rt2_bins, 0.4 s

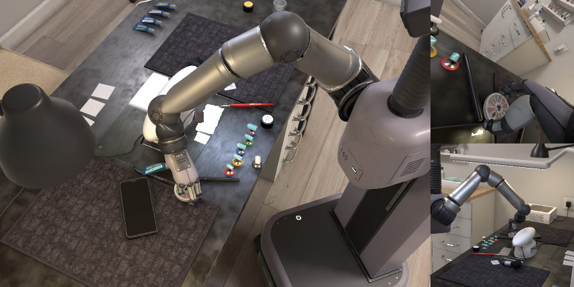R 476 -93 18, 5 1 -100, -13 99 0, 51, tips 13 6 104, 20 69 106, 5 70 105, -8 34 50. Camera 590 399 886, -20 -55 -81, -95 33 1

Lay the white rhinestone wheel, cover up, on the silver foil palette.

0 117 116 151 129 128 85 139 128 128 128 128 128 128 128 128 128 128 129 127
